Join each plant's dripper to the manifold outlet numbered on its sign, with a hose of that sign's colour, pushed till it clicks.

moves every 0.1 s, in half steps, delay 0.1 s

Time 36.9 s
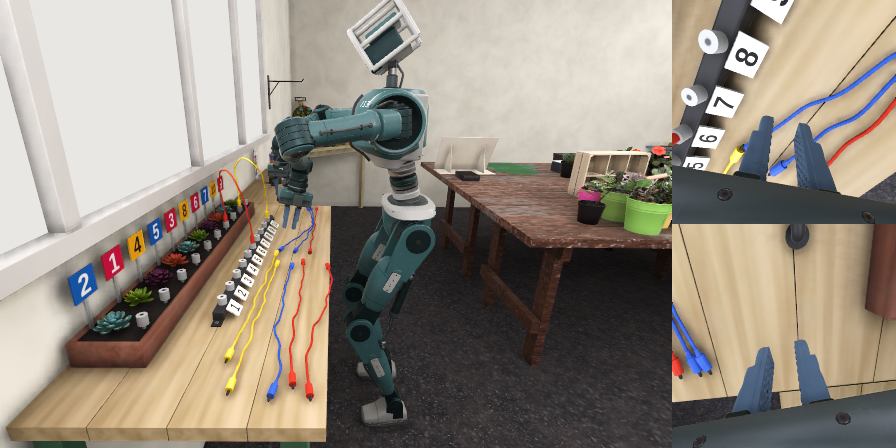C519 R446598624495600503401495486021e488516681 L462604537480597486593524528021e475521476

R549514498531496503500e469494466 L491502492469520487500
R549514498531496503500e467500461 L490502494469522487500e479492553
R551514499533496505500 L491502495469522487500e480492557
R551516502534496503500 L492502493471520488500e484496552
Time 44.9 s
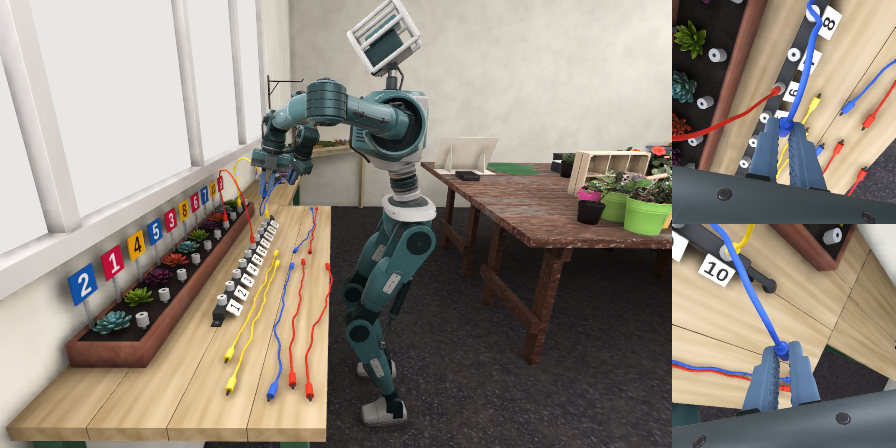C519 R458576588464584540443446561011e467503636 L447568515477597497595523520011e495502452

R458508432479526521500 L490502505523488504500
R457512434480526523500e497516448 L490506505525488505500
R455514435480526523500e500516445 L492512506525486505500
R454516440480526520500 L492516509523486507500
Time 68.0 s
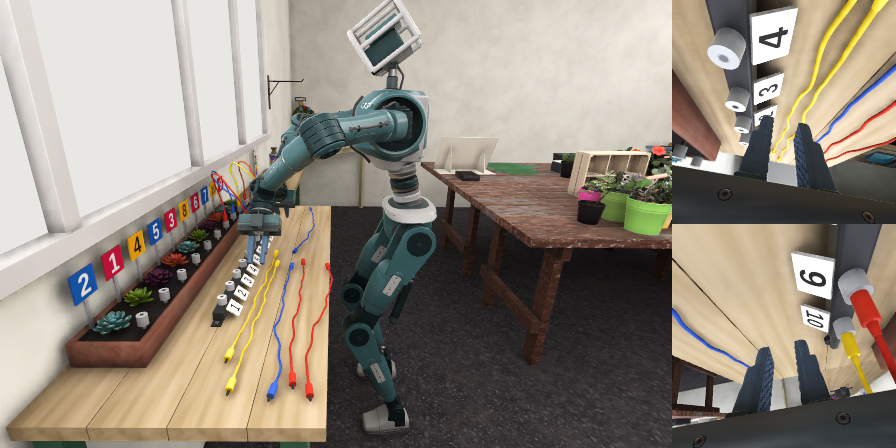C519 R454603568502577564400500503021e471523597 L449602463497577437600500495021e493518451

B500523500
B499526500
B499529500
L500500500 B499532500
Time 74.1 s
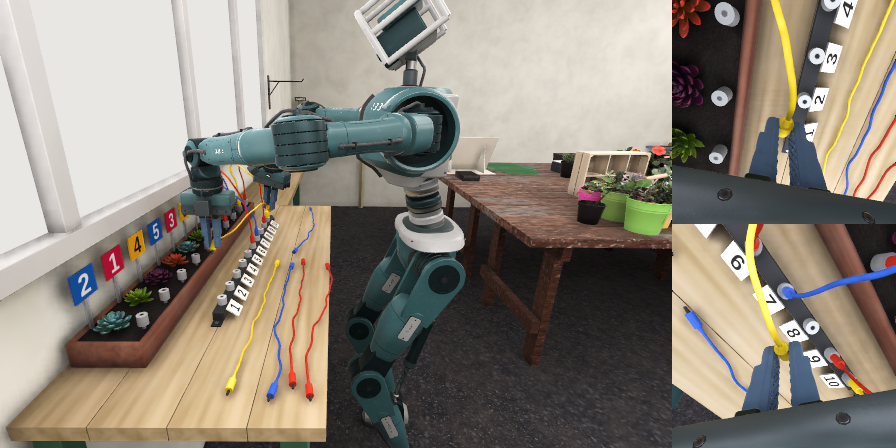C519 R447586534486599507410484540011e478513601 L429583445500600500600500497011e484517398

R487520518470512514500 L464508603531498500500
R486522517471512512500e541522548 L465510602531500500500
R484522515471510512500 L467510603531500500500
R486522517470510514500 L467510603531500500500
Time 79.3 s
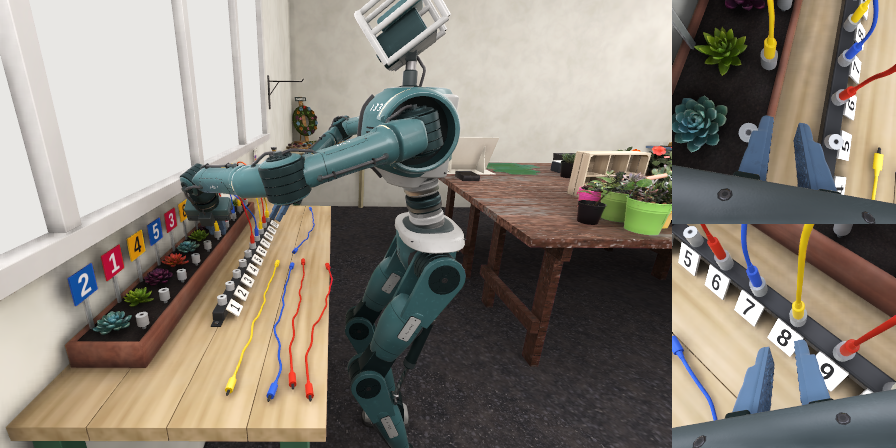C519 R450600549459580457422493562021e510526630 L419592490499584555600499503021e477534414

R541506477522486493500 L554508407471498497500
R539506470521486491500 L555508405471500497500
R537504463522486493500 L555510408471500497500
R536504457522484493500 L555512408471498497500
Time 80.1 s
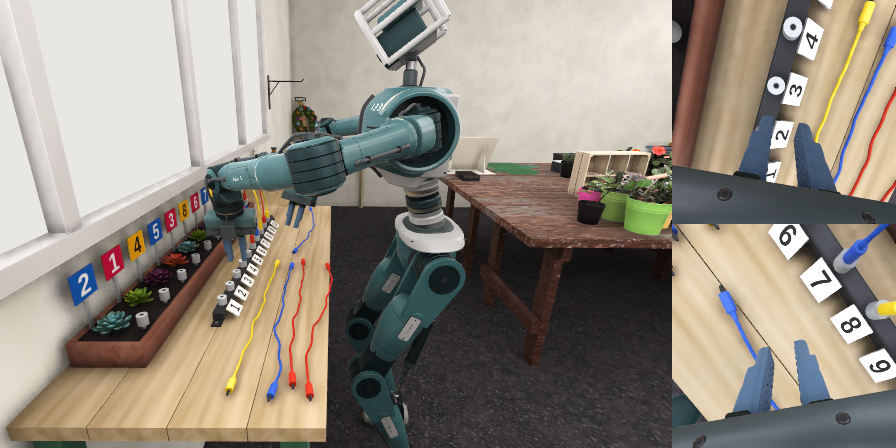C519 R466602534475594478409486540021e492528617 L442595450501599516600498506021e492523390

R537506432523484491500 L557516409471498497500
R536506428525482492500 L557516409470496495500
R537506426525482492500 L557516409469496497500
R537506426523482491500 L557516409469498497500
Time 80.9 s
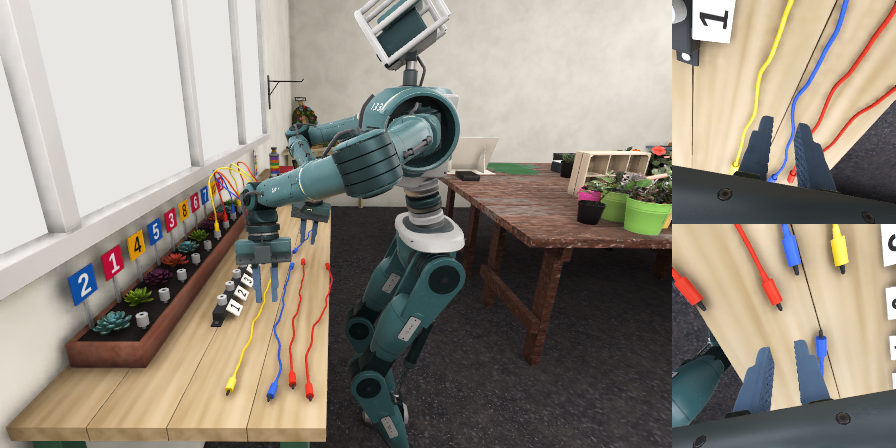C519 R481605504489599508401488510021e469532571 L466601412505596472599498511021e512521377

R542504433523482491500e508504383 L557514409471498497500
R541504437522482493500 L557514409471498497500
R538504443522482493500 L556512411470498498500
R539504449522482493500 L553512414473498498500
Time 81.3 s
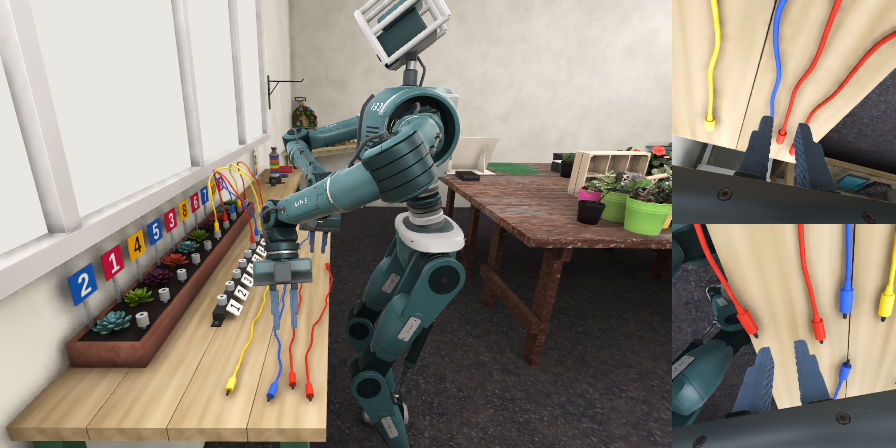C519 R489605492493597522400493498021e471533546 L477603395507589455599499513021e522521373

R535502459518484494500 L544508427477498499500
R526500472513490498500 L533506446483498498500
R515500486507494498500 L518504470490498499500
R505500494 L508502488
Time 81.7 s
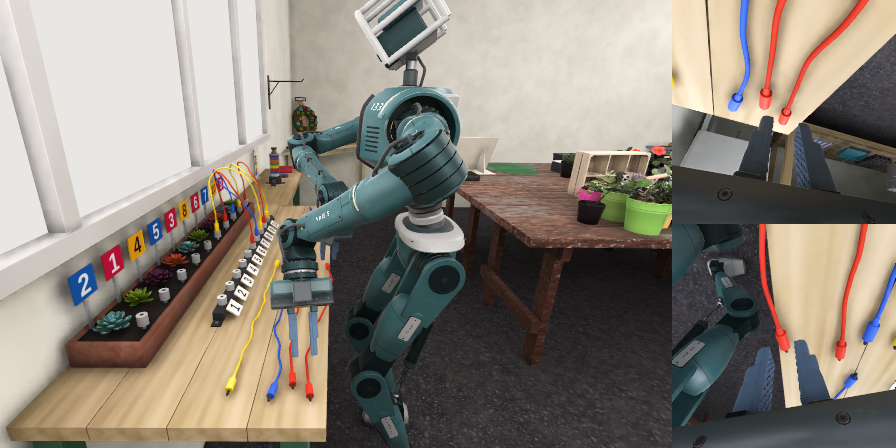C519 R497606481494593536401499484021e476535530 L488605377509579439599500514021e530521371

hold
hold
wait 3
R497502500 L497500500
hold
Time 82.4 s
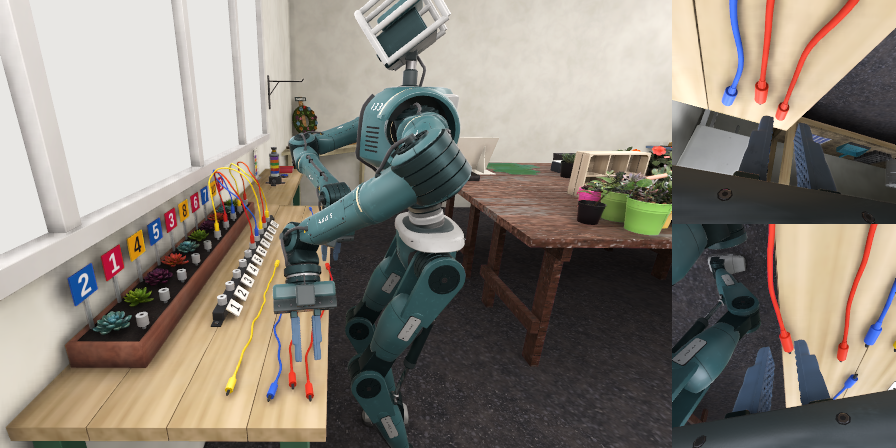C519 R498606480494593537401500483021e477536529 L489606376509578438599500515021e531521371

L499500502
hold
hold
R499510510504500501497 L502508489494500498500
R497522519511500502497 L502516476489502498500
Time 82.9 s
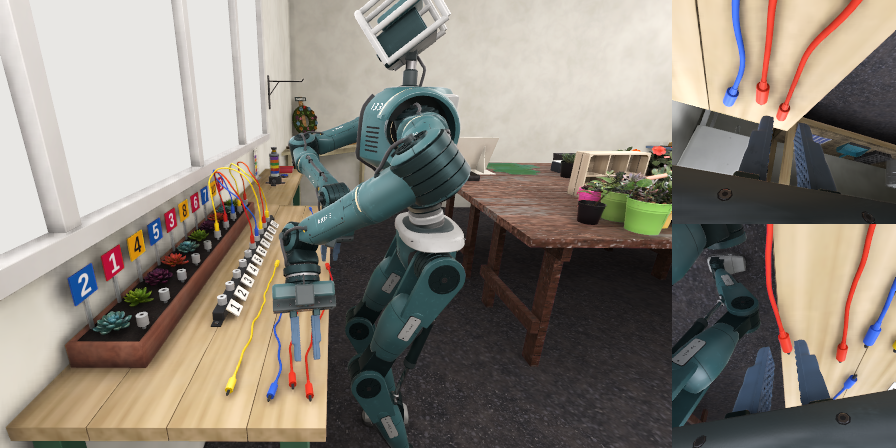C519 R497606480494593537401500483021e477536529 L488606376509578438599500515021e531521371

R495534527516500503500 L503526466486502498500e480506504
R494538529516500503500 L506532463486502498500e476508506
R493536523510500501500 L503530471489500498500
R497528513504500501500 L502526486
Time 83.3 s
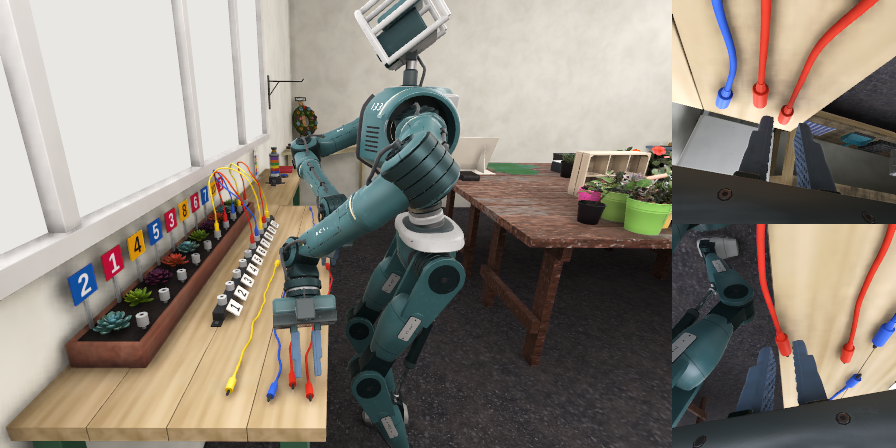C519 R496612485492588546401500483018e478539528 L489611370510571431599500514021e527522372

R499518507 L501516496
L500508497
R500506500
hold
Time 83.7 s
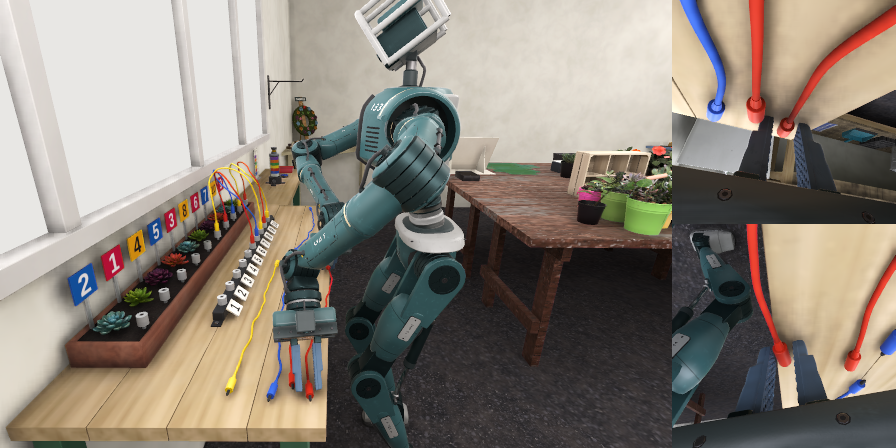C519 R496616487491587548401499483018e479540528 L489614368510570429599500514021e525524372

R502506501501500498482 L500502500500500500479
hold
hold
hold
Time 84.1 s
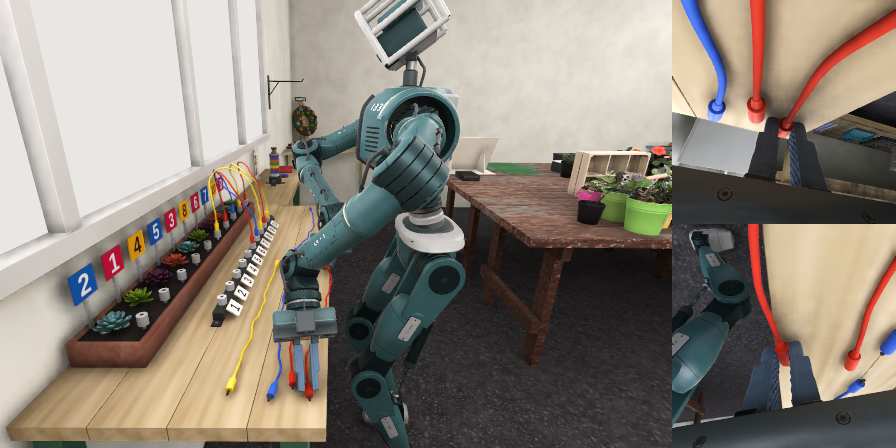C519 R496616487491587548401499483011e479540528 L489614368510569429599500514011e525524372

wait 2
R500498500496504502500 L499494502504498501500
R498486499492508503500 L499484504507498504500
R493462499487512510500 L494468510513494509500
R485442503483516514500 L488454516518490513500
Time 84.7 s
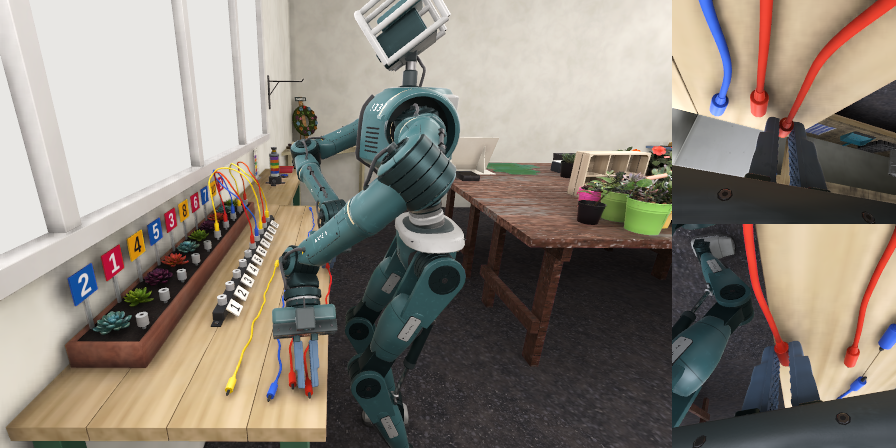C519 R496614487491589545401497487011e478540529 L489612368510572431599501515011e527523372

R471426512480520517500e467448545 L480448523521488513500
R459418517479524519500 L474448528522488514500
R452416519477524520500 L470448532523488517500
R451422521477524520500 L469452536523488517500
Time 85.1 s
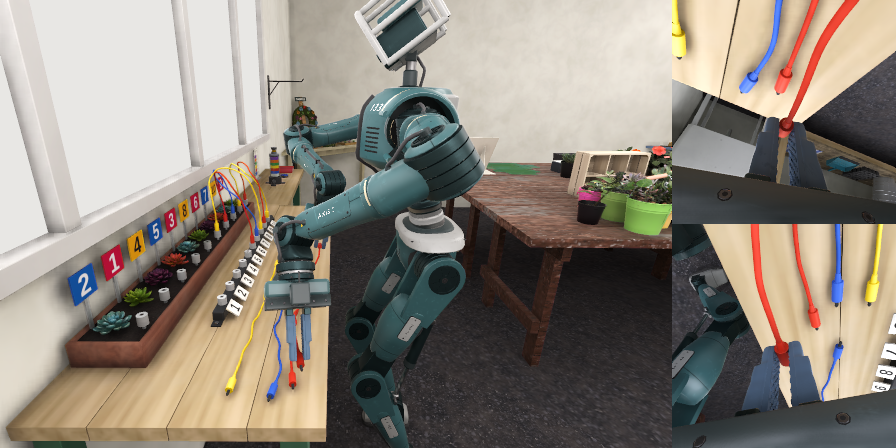C519 R490600489486593534401485501011e472530538 L486603372508581442597507523011e535519370

R449430520477524520500 L467456538524488515500
R445438518477524520500 L466462542524486515500
R442446516477522520500 L467466545524486515500
R441454513477522520500 L467468548524486515500
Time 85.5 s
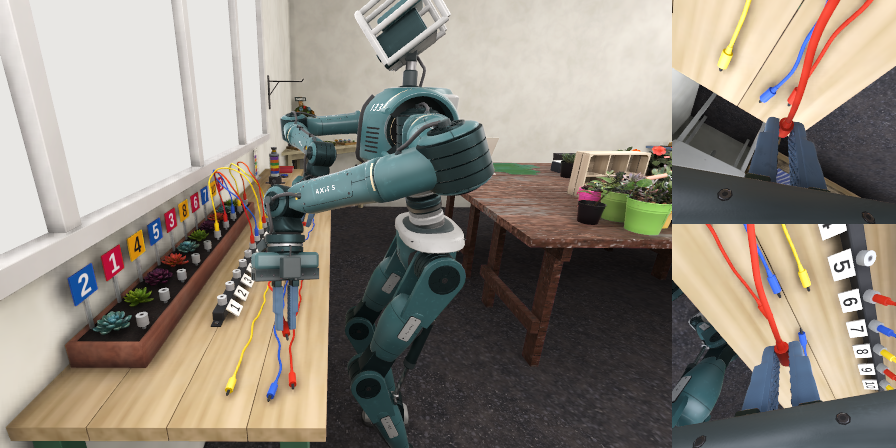C519 R479585493477595522406473522011e468521552 L479593380502590457593514534011e539517370

R440462512477524520500 L467472551523488517500
R441468510476524522500 L464478554523488517500
R440474509476524522500 L465482557524488515500
R437480506476522522500 L465486559524486515500
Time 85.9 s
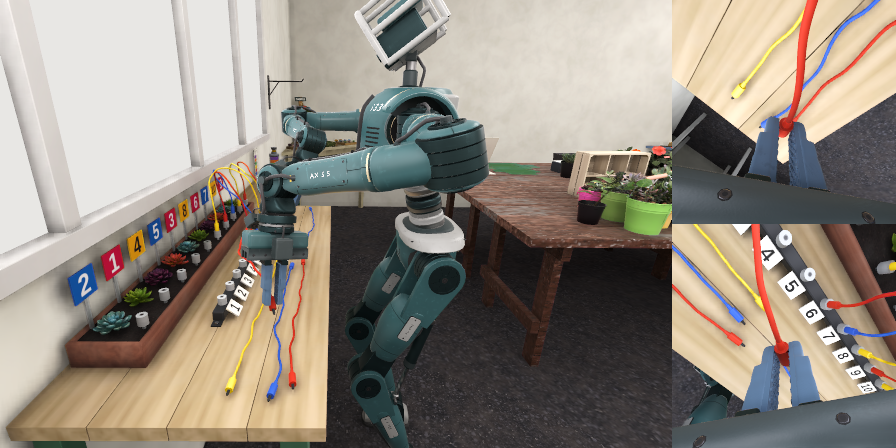C519 R465576496464593509418464545011e467517562 L471587393493597475587518547011e538517370

R435488505476522519500e501494535 L465488562524486515500
R436494503476524519500 L464492564524488515500
R435498502476524522500 L464496567523488517500
R435504499476524522500 L465500568523488517500e475496502
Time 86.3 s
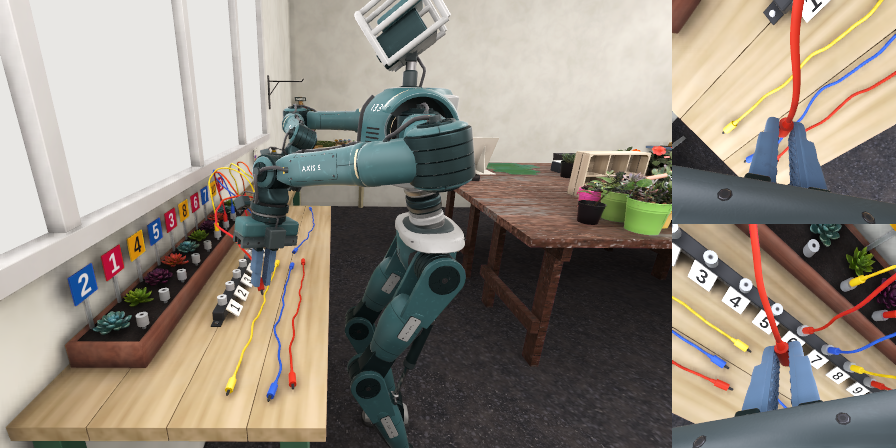C519 R451573497452588501433463565011e467516570 L463585406484598491579519558011e534517370

R436510498476522522500 L464504572525488516500e472496505
R436514498477522520500 L463506574525488516500e471498507
R436518495477524520500 L465510575524488515500
R436518492475524520500 L465512578523488517500
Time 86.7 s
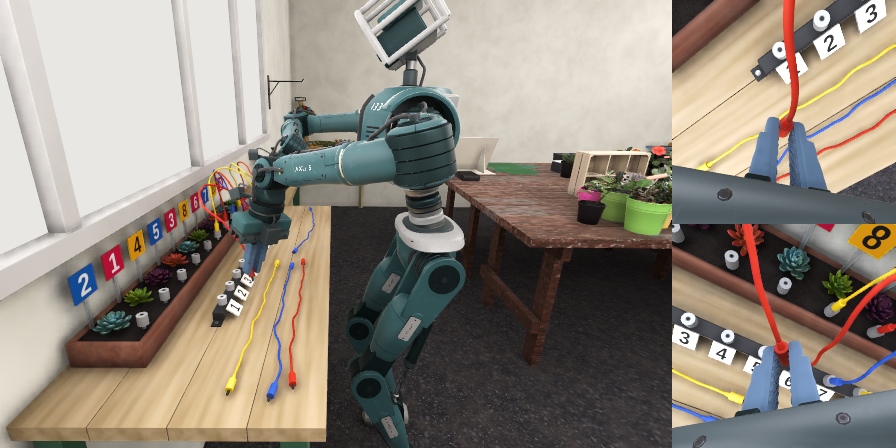C519 R439575496440580496449466579011e468520573 L456586419473596504573517567011e528516371

R440522490475522520500 L465514578523488517500
R440524490476522522500 L465514581525488516500
R441524489476522522500 L465516581525488516500
R444522489476524522500 L465520581524488518500
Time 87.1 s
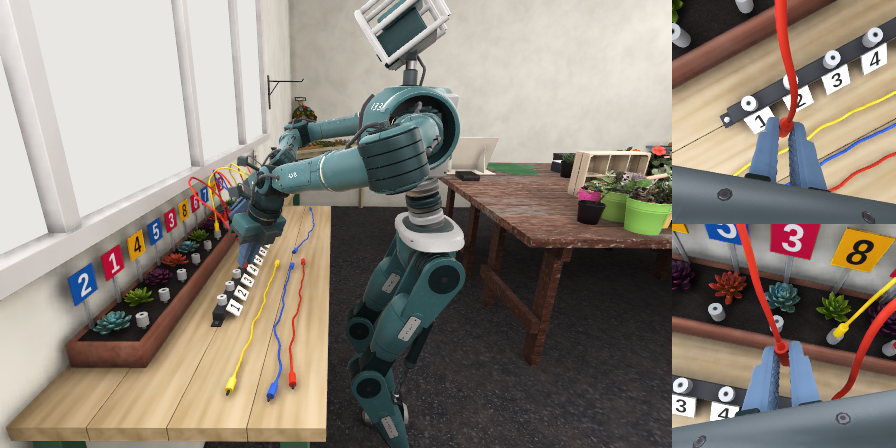C519 R425580494427568494471476592011e469528572 L448589438460590519563512576011e519519374

R448520487476524522500e504532474 L466522579523488517500e451522524
R451520487477522520500 L468522578524488515500
R458522488476520519500 L471524567524490515500
R465526491477520517500 L476530553522490514500
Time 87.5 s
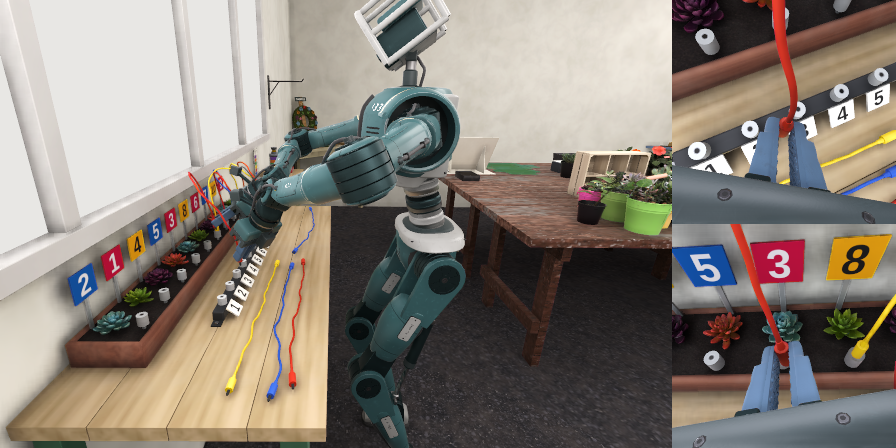C519 R413585492417555497490489599011e470535567 L441594455447580530555506583011e509524379

R475524495483516514500 L481526531516492512500
R486520498489510509500 L485520514512494508500
R494510500496504505500 L493510505506496505500
R499504502499502502500 L497504500
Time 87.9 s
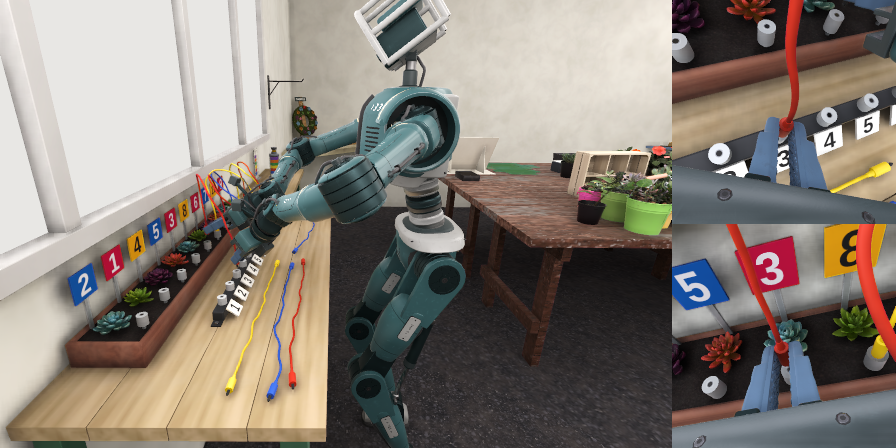C519 R409589491412548500500500600011e472542562 L437599461440572535551500586011e506531382

R500500500
hold
hold
hold
L501500498
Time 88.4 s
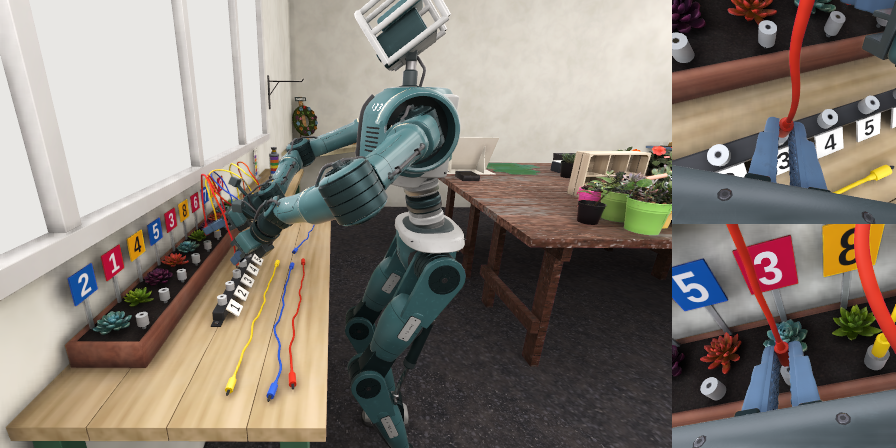C519 R409590491412547500500500600011e472543562 L437599461439571535550500586011e506532382

hold
L501500498
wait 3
R500504500 L499502502
R498510499 L499506502
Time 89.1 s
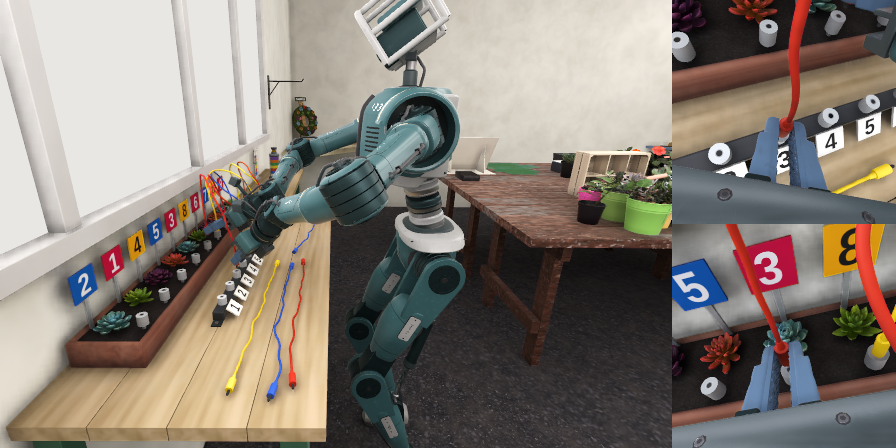C519 R409590491412547500500500600011e472543562 L437599461439571535550500586011e506532382

R498516499 L496510502
R498516499 L497514500
R499518502501500498500 L500516500500500497500
R499520502500500497500 L500518500498500496500
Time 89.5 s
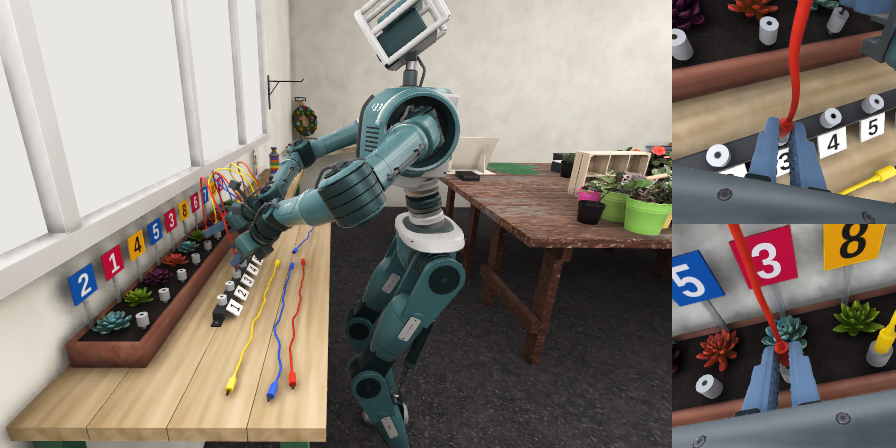C519 R409592491412547500500500600011e472544561 L436601461439571535550500586011e506533382

R499524502500500494500e501502496 L500524497497500495500
R500534503502500491500 L501534493497498492500
R499540504503500490500 L502540491497498492500
R499548504502500489500 L503546490495498490500
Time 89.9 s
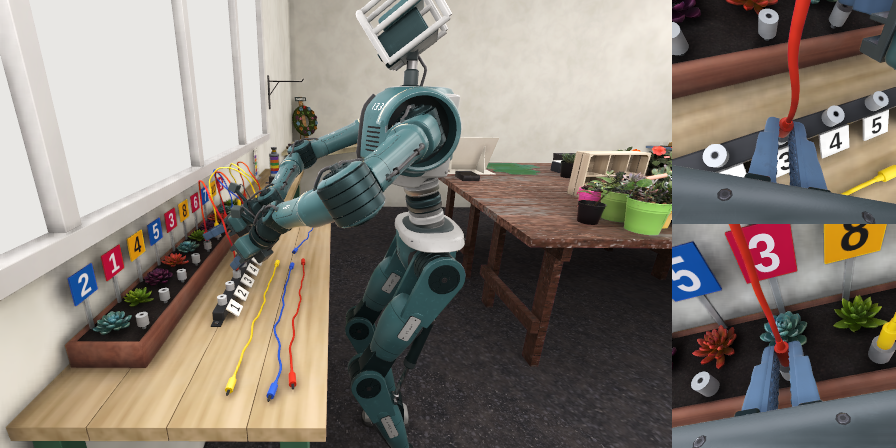C519 R408594491412548500500500600011e473544560 L436603461441572535551500586011e504534383

R499542504502502489500 L502540489495498490500
hold
R499530504502500491500 L502532491497498492500
R500520503501500496500 L501520493498498496500
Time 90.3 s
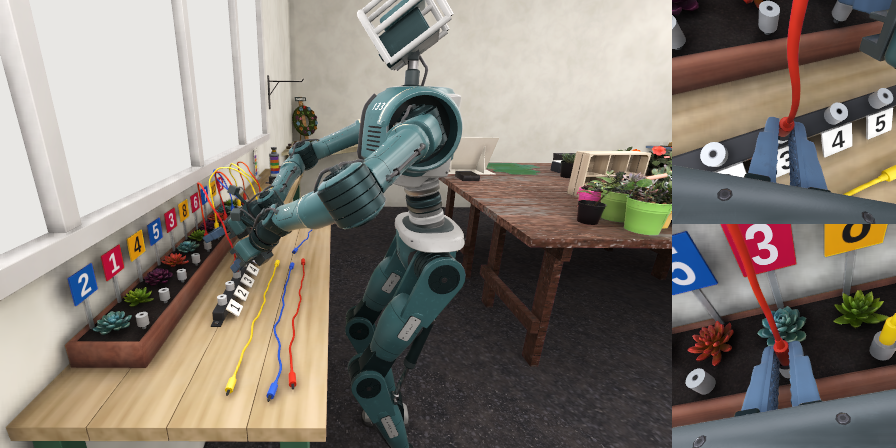C519 R408596491413549501500500600011e473545559 L436604461441573535551500586011e504535384

R502510501500500500500 L500508497500498500500
R502500501500500503500 L500498500500500503500
R502498501499500502500 L500496500
L500494500
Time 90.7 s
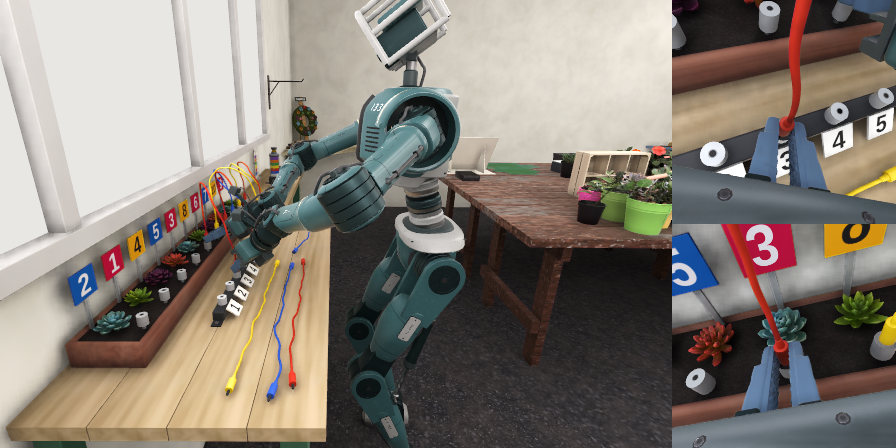C519 R408596491412547500500500600011e473546560 L436604461440572535551500586011e505536383

hold
hold
R502496501500502500510
hold
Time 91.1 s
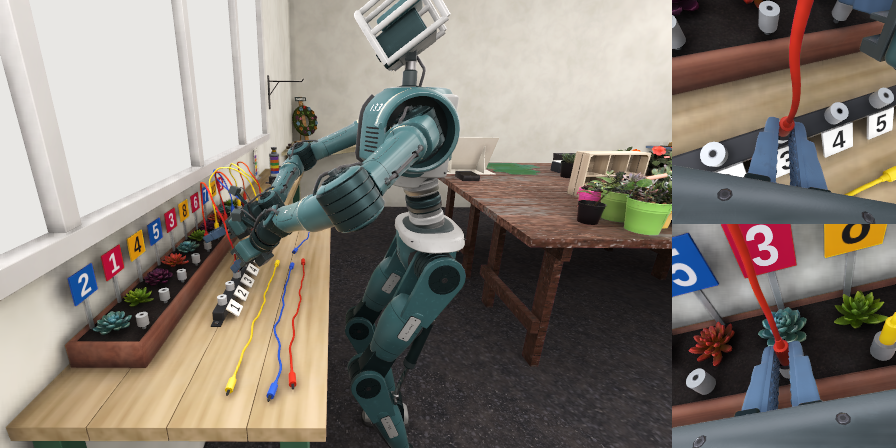C519 R408596491412547500500500600011e473546560 L436604461440572535551500586011e505535383

hold
R500500500
hold
hold
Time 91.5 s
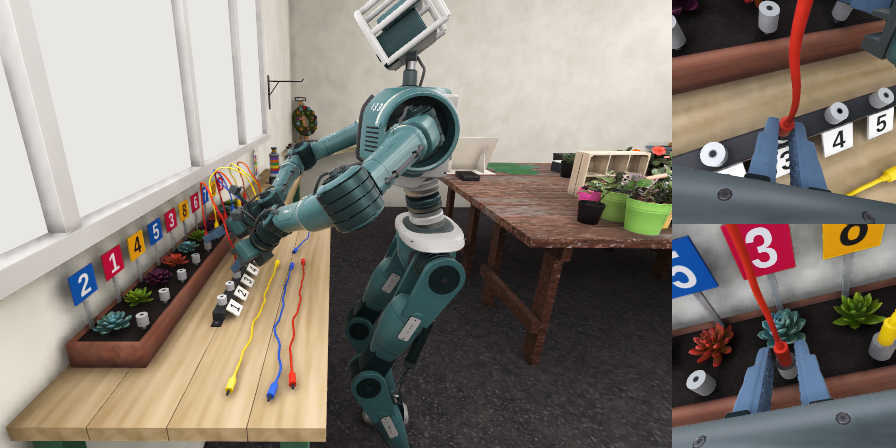C519 R408595491412547501501500600021e473546560 L436604461440572535551500586011e505535383

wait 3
R503500500
hold
hold
R502500501
hold
hold
R500490500
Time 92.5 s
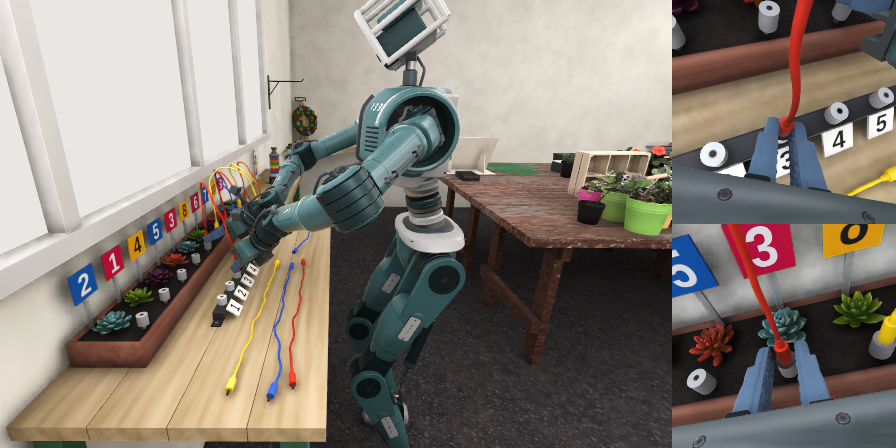C519 R409596491412547501501500600021e473546560 L436604461440572535551500586011e505535383

R499482502e493484505
R496474502 Le500492497
R496472502498500499500
R498478499
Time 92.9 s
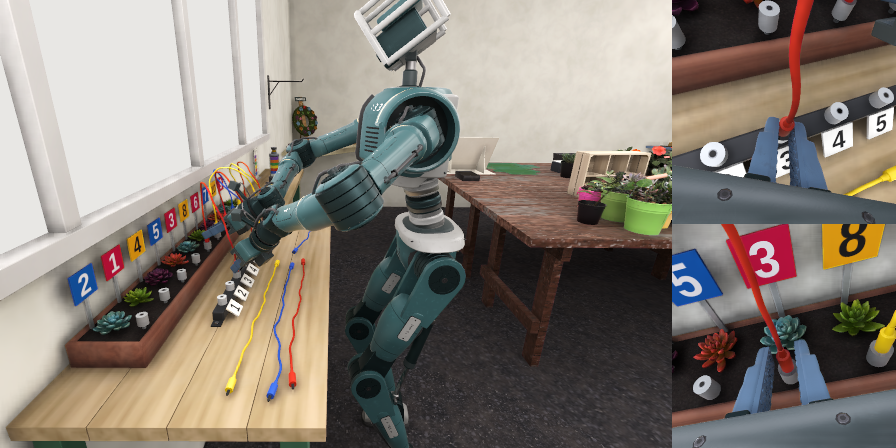C519 R408592491412547501501500600021e472543561 L436604461440572535551500586011e505535383

R500490500
hold
hold
R500500500500500500479
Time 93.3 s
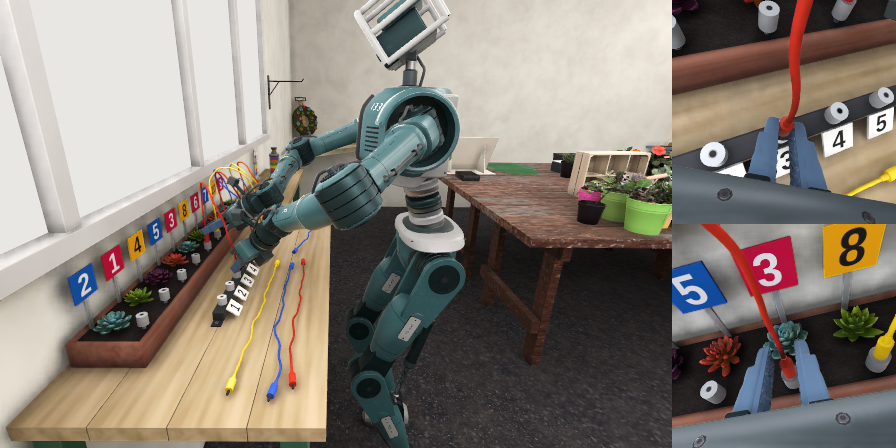C519 R408590491412548500501501600021e472542561 L436604461440572535551500586011e504534383

hold
hold
hold
hold
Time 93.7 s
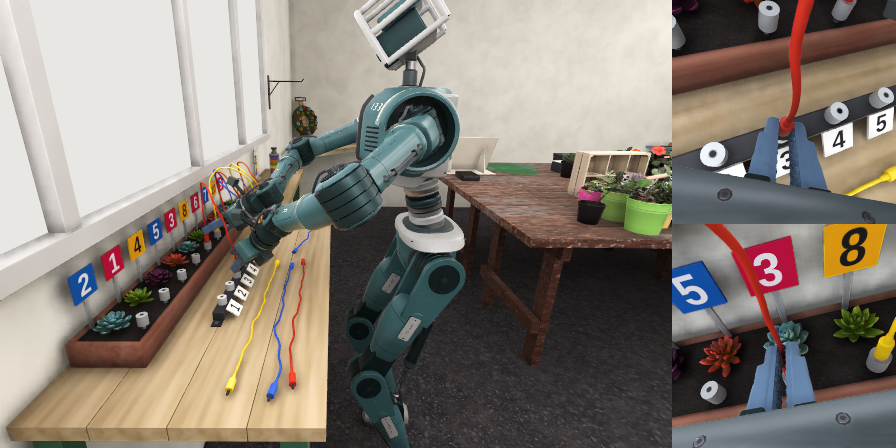C519 R408590491412548500501501600006e472542561 L436604461440572535551500586011e504534383

R502504501502500501500 L500496500
R502508501
R503518503503500497500
R505526504502500491500 L497496500
R505536507502500489500 L497498500
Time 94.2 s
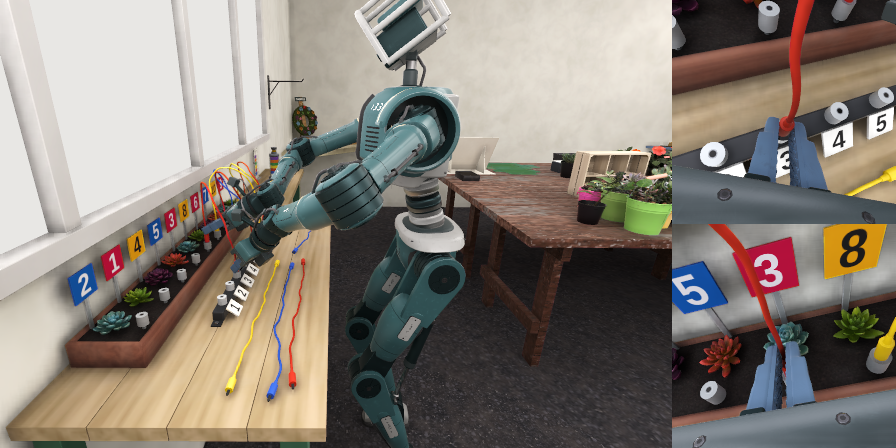C519 R408590491412547501501500600006e472542561 L436604461440572535551500586011e504535383

R505542507502500486500 L496498499
R506544508
R506542508
R505530507502500491500
